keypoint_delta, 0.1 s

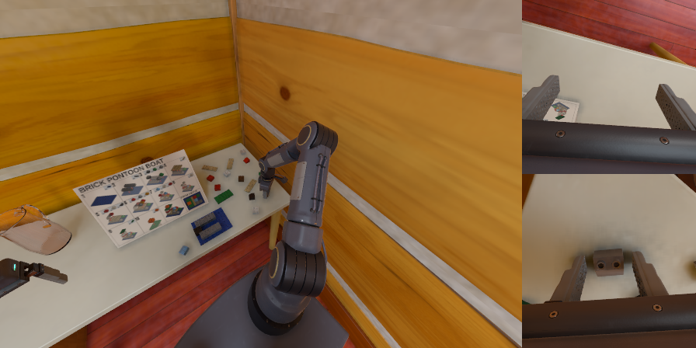R 34 764 571, 0 100 0, -33 0 -94, 51. L -537 491 62, 0 100 0, -74 0 -68, 110. Base. Camera 1523, 0 73 68, 100 0 0

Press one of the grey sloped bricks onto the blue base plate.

R500500500487500464512500535 L500500500500500500500500500 B500500500
